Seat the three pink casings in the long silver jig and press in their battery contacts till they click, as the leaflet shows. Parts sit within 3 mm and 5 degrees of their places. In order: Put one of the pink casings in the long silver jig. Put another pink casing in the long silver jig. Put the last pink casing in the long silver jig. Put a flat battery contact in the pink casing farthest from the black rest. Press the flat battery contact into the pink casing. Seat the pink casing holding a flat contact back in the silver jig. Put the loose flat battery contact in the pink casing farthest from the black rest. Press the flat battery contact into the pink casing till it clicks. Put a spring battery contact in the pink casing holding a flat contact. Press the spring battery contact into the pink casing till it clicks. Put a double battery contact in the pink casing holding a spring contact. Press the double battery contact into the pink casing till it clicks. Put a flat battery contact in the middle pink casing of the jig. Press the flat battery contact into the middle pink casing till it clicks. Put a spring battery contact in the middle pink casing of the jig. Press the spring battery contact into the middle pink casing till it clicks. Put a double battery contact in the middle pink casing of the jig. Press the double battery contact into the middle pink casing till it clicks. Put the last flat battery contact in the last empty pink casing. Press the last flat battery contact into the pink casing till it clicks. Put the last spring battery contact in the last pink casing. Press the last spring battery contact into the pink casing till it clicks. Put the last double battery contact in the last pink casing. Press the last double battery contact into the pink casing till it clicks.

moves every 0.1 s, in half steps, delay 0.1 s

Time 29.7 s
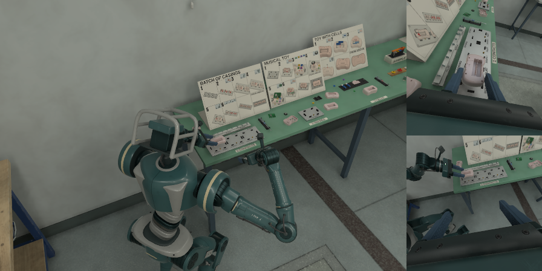C543 R541792530475567570592493540110e567809441 L499838601576555534540500408050e391844590

hold
hold
hold
L500514500
L498526501
L497526499
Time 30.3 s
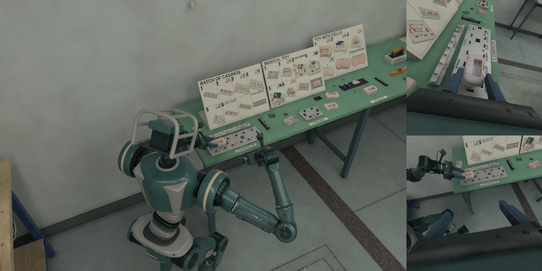C543 R541792530475567570591493540110e567809441 L499842601577555533540500408050e389846588

L499518498
L500510500498500501500
hold
hold
hold
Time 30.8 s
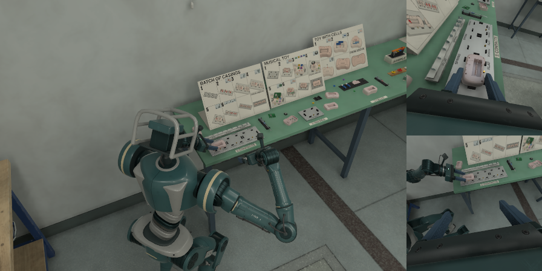C543 R541792530475567570591493540110e567809441 L499846601576556533540499408050e389847587

L500500500500500500540
L500500500500500500540
L500500500500500500540
L500500500500500500540
hold
hold
